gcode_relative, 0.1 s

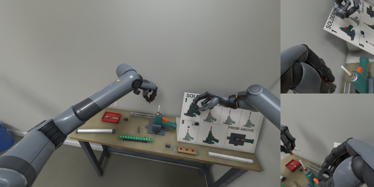R 623 -185 263, -30 76 -58, 93 36 0, 23, tips 17 28 124, 25 67 125, 6 66 124, -14 43 56. L 645 56 255, 6 -6 -100, -61 79 -8, 0, tips 17 -38 123, 24 -53 124, 6 -55 124, -14 -42 56. Base. Camera 134 16 708, 76 14 -63, 18 -98 0

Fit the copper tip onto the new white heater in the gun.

T1 G91 G1 X0.0 Y0.0 Z0.0 A0.0 B0.0 C0.0 S7.6
T2 G91 G1 X-0.2 Y-19.0 Z3.3 A0.1 B0.0 C-0.6 S0.4
